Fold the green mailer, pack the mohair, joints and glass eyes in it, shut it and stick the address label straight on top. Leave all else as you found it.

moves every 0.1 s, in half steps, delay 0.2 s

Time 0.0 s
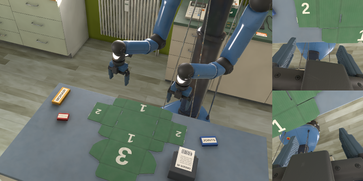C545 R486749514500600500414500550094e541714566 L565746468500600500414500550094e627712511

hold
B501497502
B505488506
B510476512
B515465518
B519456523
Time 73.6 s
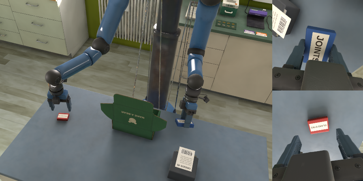C545 R410766472500600500400500504081e461703534 L570755446487589457492543590054e597716548

L386508540523500494500
L387522542537500490500
L387524544543502489500
L388524546544502486500
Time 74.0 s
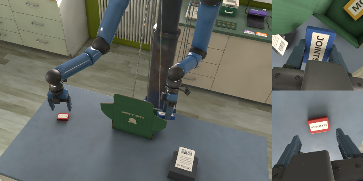C545 R410765472500600499400500504081e461703534 L546752454487590458492542591054e597717543

L389522548544500486500
L398518546542500487500
L435510529527500493500
hold
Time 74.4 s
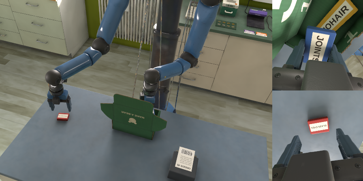C545 R410766472500600500400500504081e461703534 L522758463497599488495512599054e580715525

hold
hold
L501498502
hold
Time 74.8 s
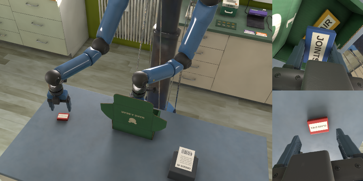C545 R409766472500600500400500504081e461703534 L513759467500600500496500600054e573712520

hold
hold
hold
hold
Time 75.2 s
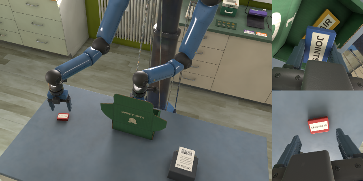C545 R410766472500600500400500504081e461703534 L513759467500600500496500600054e573712520

L501532502
L501564502
L501578502
L500572500500500500500
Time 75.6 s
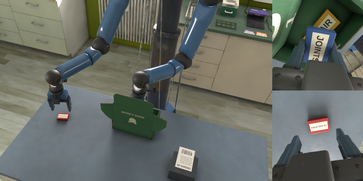C545 R410766472500600500400500504081e461703534 L513762467500600500496500600054e573712520

L500550500
L500524500500500500513
L500508500
hold
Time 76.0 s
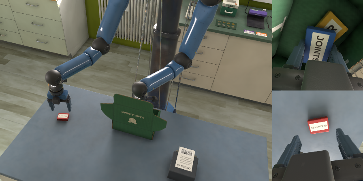C545 R409766472500600500400500504081e461703534 L514777467500600500496500600054e573712520

hold
hold
hold
hold
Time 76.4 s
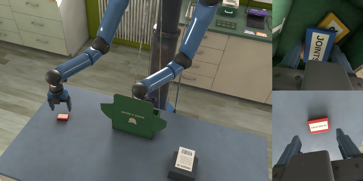C545 R410766472500600500400500504081e461703534 L513778467500600500496500600067e573712520

hold
L501464502
L501428502
L500414500
L507420500
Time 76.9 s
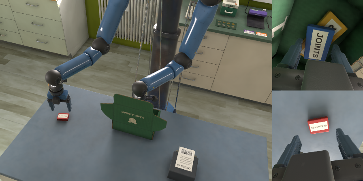C545 R410766472500600500400500504081e461703534 L514772467500600500496500600067e573712520

L544450503500500500500
L585484508
L606500510
L607502509
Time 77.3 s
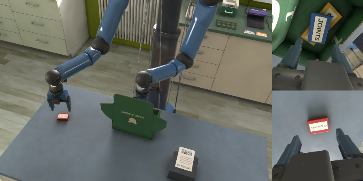C545 R409766472500600500400500504081e461703534 L520759468500600500496500600067e575713521

L606500510
L603500510
L602500508
L596502507
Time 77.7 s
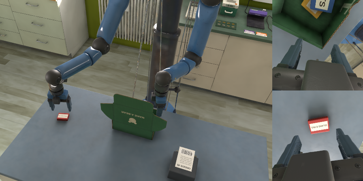C545 R410765472500600500400500504081e461703534 L543759470499600500496500600067e589716531

L561502506
L521500502
hold
hold
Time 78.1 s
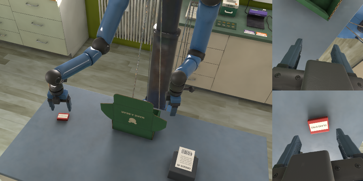C545 R410765472500600499400500504081e460703534 L559759471500600500496500600067e596717540

hold
hold
R500538500
R498576501
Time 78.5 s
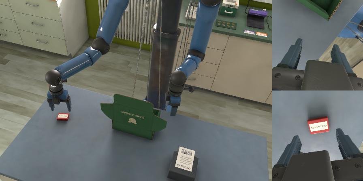C545 R409766472500600500400500504081e461703534 L559759471500600500496500600067e595717540

R500578503
R498556501
R500536500
R500522500
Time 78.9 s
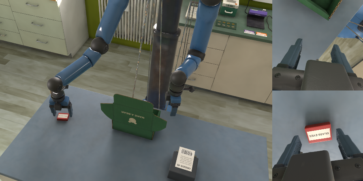C545 R409779472500600500400500504081e459701532 L559759471500600500496500600067e595717540

hold
R500500500
hold
R500500500500500500472
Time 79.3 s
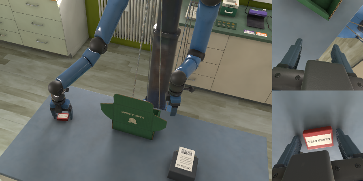C545 R409783472500600500400500504081e458700531 L559759471500600500496500600067e595717540

hold
hold
hold
hold
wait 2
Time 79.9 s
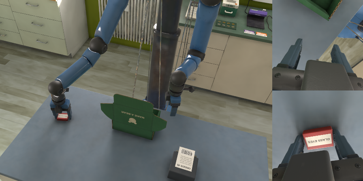C545 R409784472500600500400500504061e458700531 L559759471500600500496500600067e595717540

hold
R500458500
R508422501
R551432503495500503500
R597458502491500504500
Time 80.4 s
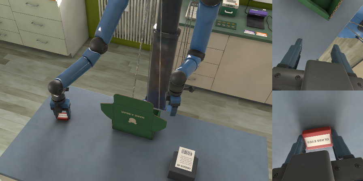C545 R409780472500600499400500504058e459701532 L559759471500600500496500600067e595717540

R617470502488500504500
R620472503485500503500
R620474503485500503500
R619474501485500503500
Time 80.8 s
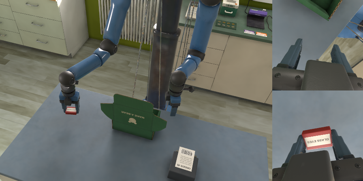C545 R426769472497600493400497504058e472710542 L559759471500600500496500600067e595717540

R619472501487500502500
R619472501487500502500
R620472503485500503500
R620474500487500502500
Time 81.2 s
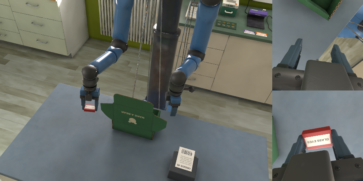C545 R451763472494598482400494505058e485715556 L559759471500600500496500600067e595717540

R620482495496500501500
R619490488505500497500
R620500478517500493500
R619508471527500490500
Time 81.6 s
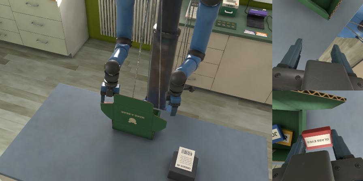C545 R477757472491596475400492505058e491717564 L559759471500600500496500600067e595717540

R620512468532500489500
R611510470529500489500
R569504483519500492500
R526500496
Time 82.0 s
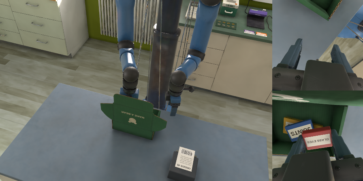C545 R503758466497600492400497505058e495714549 L559759471500600500496500600067e595717540

hold
hold
hold
hold
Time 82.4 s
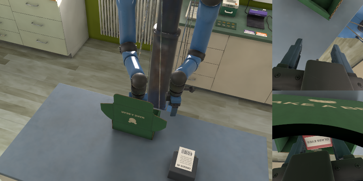C545 R512759464500600500400500505058e497712542 L559759471500600500496500600067e595717540

R500500497
R500500497
hold
hold
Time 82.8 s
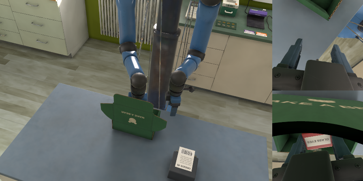C545 R512759464500600500400500505058e497712542 L559759471500600500496500600067e595717540

R500524500
R500548500
R501558502
R500554500
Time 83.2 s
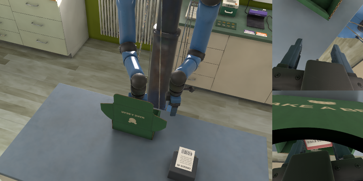C545 R512761464500600500400500505058e497712542 L559759471500600500496500600067e595717540

R500538500
R500520500500500500513
R500508500
hold
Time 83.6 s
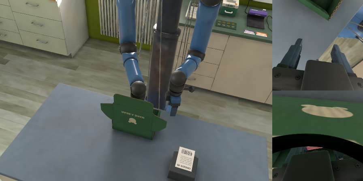C545 R512772464500600500400500505058e497712542 L559759471500600500496500600067e595717540

hold
hold
hold
hold
hold
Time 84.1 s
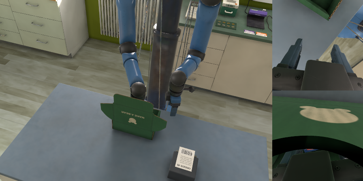C545 R512773464500600500400500505071e497712542 L559759471500600500496500600067e595717540

R500498503
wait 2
R501500502
hold
R500492500
R500446500
R492404503496502501493
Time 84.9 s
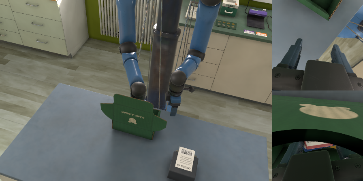C545 R512773464500600500400500505071e497712543 L559759471500600500496500600067e595717540

R453424514476514505500
R411464527459526508500
R388484536453530509500
R383484540457528509500
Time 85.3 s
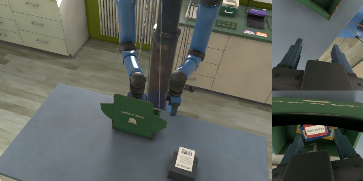C545 R508759465499600493400499509071e496714547 L559759471500600500496500600067e595717540

R385486546478520504500
R387488549502512499500
R388490550518506494500
R396492547525502494500
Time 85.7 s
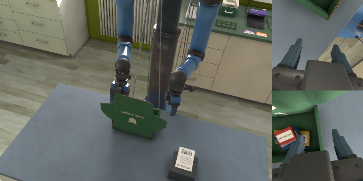C545 R484756474491594467404500528064e492717571 L559759471500600500496500600067e595717540

R433496531518500497500
R475498513
hold
R501498502
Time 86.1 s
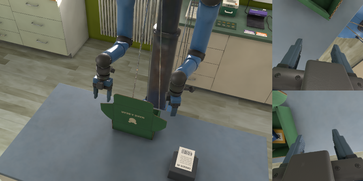C545 R464754483494598480405500530064e491717569 L559759471500600500496500600067e596717540

R503500500500500500500
hold
B498498500
B491492500
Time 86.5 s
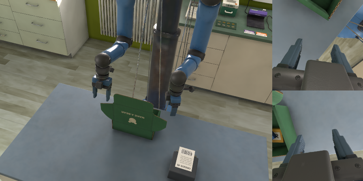C545 R463754484494598480405500530064e491717569 L559759471500600500496500600067e595717540

B481484500
B473477500
B469474500
B471475499
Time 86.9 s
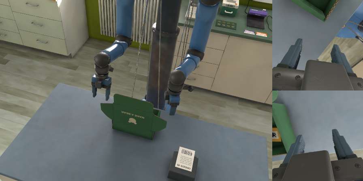C545 R462755487493598481405500530064e489717573 L558760474500600501496499600067e593717545

B476480499
B486488500
hold
hold
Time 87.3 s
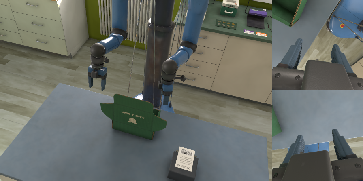C545 R454754505494598479405500530064e483717589 L550759492500600499496501600067e587717560

hold
hold
hold
hold
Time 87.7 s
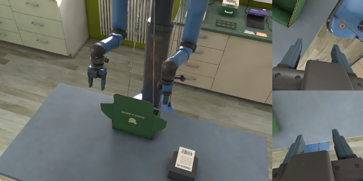C545 R455754504494598480405500530064e482717590 L551760491500600500496500600067e587717561

hold
hold
hold
hold
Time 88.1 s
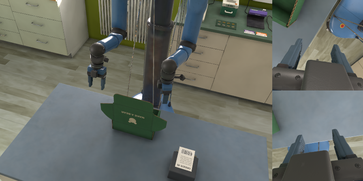C545 R454754505494598480405500530064e482717590 L550759493500600500496500600067e587717561

R526464474495478513500 L493500483495478506471
R553428450490454527500 L487498468491456511500
R564416439489446530500 L485498462491448514500
R567416435489446530500 L487498458489446515500
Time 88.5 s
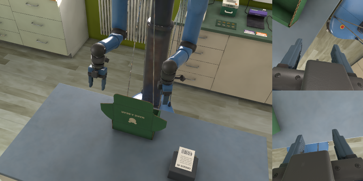C545 R455754504493598480404499528064e482717589 L550759491500600500494500600067e586717561

R565416433489446530500 L486498456488448514500
R565416436489446530500 L487498458488448514500
R565416436489446530500 L485498459489448515500
R568418437489444530500 L486498461489448515500
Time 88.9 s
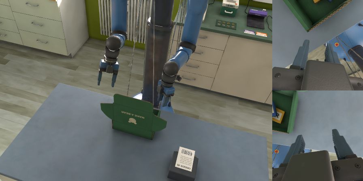C545 R471733488481591464405474484064e483716580 L547759481490599488451506587039e586717559

R570424433494444526500 L488498459488448514500
R574434427502444523500 L488498459488448514500
R576454421514446519500 L488498457489448515500
R577472415526448516500 L490498458491450514500
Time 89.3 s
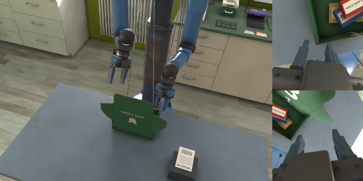C545 R486715474479584450427453451064e487713567 L544759472487596475420505560038e585717558

R577480415534450513500 L492498476494470509500
R571482424535454512500 L498500494
R543488454522472506500
L501500502500500500500
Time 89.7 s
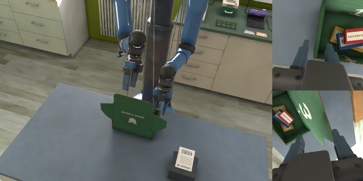C545 R503707456487590459459457419064e495701543 L541759464488593465405500531038e584717556

hold
R498498504499500498500
R498500501
L500500500
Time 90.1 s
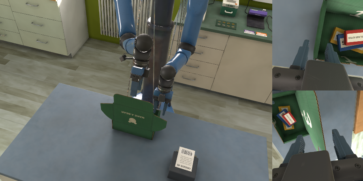C545 R508706450489593466471464411064e498695535 L542759464488593465405500530038e584717556

R500504497
hold
hold
R498500501
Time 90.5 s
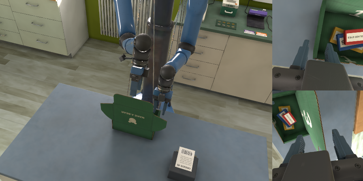C545 R508706450489593466471464411064e498695535 L541759464488593465405500531038e584717556

hold
hold
R495522494 L495528489
R492544486 L492558479
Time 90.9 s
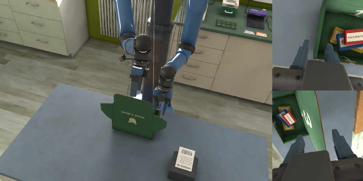C545 R508706450489593466471464411064e498695535 L541759465488593465405500531038e584717556

R492554481 L489570474
R492550481500500500460 L488564477500500500469
R493530490500500500460 L493538487
R499508498498500501460 L499510496
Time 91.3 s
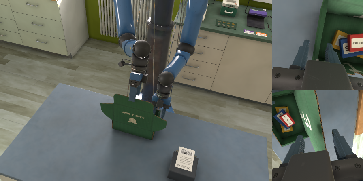C545 R507714447489594466471465411064e497696536 L540769461488593465405500531038e582717553

R501498502 L501500502
R501496502500500500460
R500498500500500500465
R500500500
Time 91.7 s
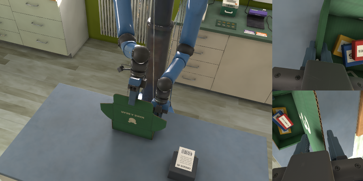C545 R506718446489593466471464411035e496697537 L539774459488593465405500530014e581716551

hold
R499498498496500501500
R501504502476500508500
R503510508453500514500
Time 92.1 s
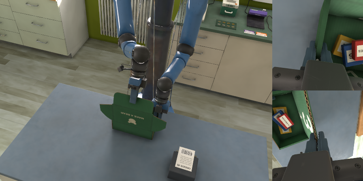C545 R506718446489594467472465411007e496696536 L539774459488593465405500530014e581716551

R503516510443500516500
R501520509442500519500
R499524506444502518500
R500526503444502518500
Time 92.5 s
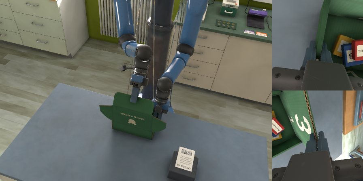C545 R506719447482579442476439424007e496706551 L539774459489593465405500530014e581716551

R497528500444500518500
R497530500446500517500
R497530500450500516500
R498528497456500514500
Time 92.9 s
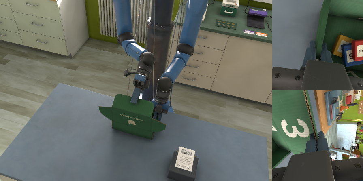C545 R507723448472545415486411457007e492713570 L539774459489593465405500530014e581716551

R498526497461500514500
R497522495467500512500
R496518495473500510500
R495516494473500510500
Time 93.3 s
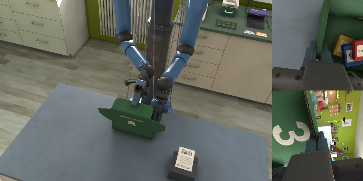C545 R507728447469510405497401490007e491715575 L539774459489593465405500530014e581716551

R496514495477500506500
R498510497490500503500
R497504500498500501500
hold
